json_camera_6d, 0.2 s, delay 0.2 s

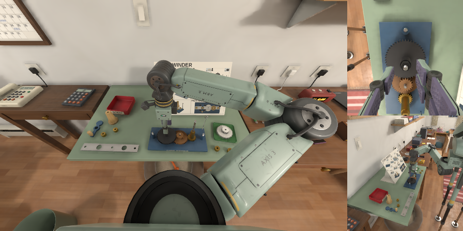R -34 48 519, 0 66 75, 4 -75 66, 37. Base. Head 1 49. Camera 543, 0 -66 -75
{"arm": {"position": [-0.034, 0.048, 0.519], "rotation": [-0.999, -0.027, 0.023, 0.035, -0.754, 0.656], "gripper": 0.037}, "base": [0.000, 0.000, 0.000], "head": [0.015, 0.854]}

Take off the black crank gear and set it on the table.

{"arm": {"position": [-0.034, 0.076, 0.551], "rotation": [-0.999, -0.027, 0.022, 0.035, -0.755, 0.655], "gripper": 0.038}, "base": [0.000, 0.000, 0.000], "head": [0.013, 0.854]}
